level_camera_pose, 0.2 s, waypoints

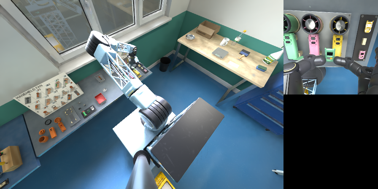R -96 898 865, 2 100 3, 75 -3 66, 17, tips 0 -24 158, 30 116 164, 0 17 160, -30 117 164. Camera 1025, 0 88 48, 100 0 0
R476725466502600503575497566017t500500500i500500500m500500500r500500500

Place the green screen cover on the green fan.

R465724456502600502575497566014t500501499m500499499r500503497
